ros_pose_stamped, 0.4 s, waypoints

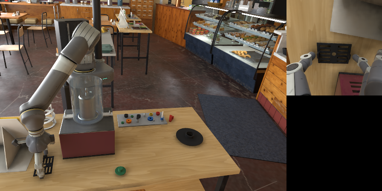R 449 -372 27, -2 1 -100, -94 35 2, 119, tips 0 -72 176, 30 125 157, 0 70 178, -30 122 159. Base. Camera 1279 -442 787, -70 54 -47, 58 81 6
pose: {position: {x: 0.4485, y: -0.3718, z: 0.0267}, orientation: {x: 0.572, y: -0.820, z: -0.008, w: 0.007}}
gripper: {position: 0.1190}
thumb: {thumb_x: 0.0000, thumb_y: -0.0724, thumb_z: 0.1760}
index: {index_x: 0.0303, index_y: 0.1251, index_z: 0.1567}
middle: {middle_x: 0.0000, middle_y: 0.0699, middle_z: 0.1779}
ring: {ring_x: -0.0303, ring_y: 0.1220, ring_z: 0.1594}
base: {forward: 0.0000, left: 0.0000, turn_left: 0.000}

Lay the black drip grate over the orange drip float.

pose: {position: {x: 0.4486, y: -0.3720, z: 0.0268}, orientation: {x: 0.572, y: -0.820, z: -0.007, w: 0.007}}
gripper: {position: 0.0950}
thumb: {thumb_x: 0.0000, thumb_y: -0.0604, thumb_z: 0.1760}
index: {index_x: 0.0303, index_y: 0.1252, index_z: 0.1568}
middle: {middle_x: 0.0000, middle_y: 0.0569, middle_z: 0.1779}
ring: {ring_x: -0.0303, ring_y: 0.1250, ring_z: 0.1564}
